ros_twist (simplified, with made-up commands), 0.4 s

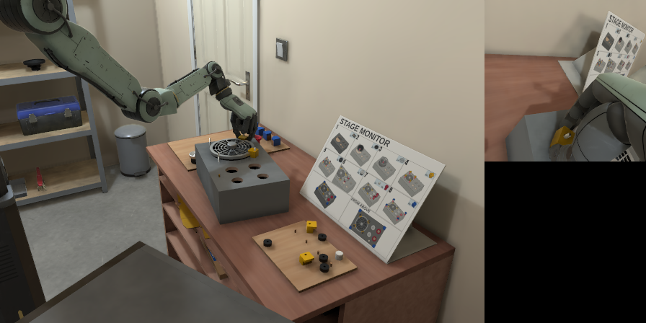R 724 141 143, 0 1 -100, 48 -88 -1, 12, tips 20 34 148, 21 77 150, 8 54 76, -13 51 67. Base. Camera -69 -1046 747, 49 75 -45, 83 -56 -2

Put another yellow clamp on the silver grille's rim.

twist: {linear: {x: 0.002, y: 0.001, z: 0.003}, angular: {x: 0.00, y: 0.00, z: 0.00}}
gripper: {position: 0.014}
thumb: {thumb_x: -0.005, thumb_y: -0.043, thumb_z: 0.010}
index: {index_x: -0.005, index_y: 0.039, index_z: 0.010}
middle: {middle_x: 0.000, middle_y: 0.000, middle_z: 0.000}
ring: {ring_x: 0.000, ring_y: 0.000, ring_z: 0.000}
cmd_vel: {linear: {x: 0.000, y: 0.000}, angular: {z: 0.000}}
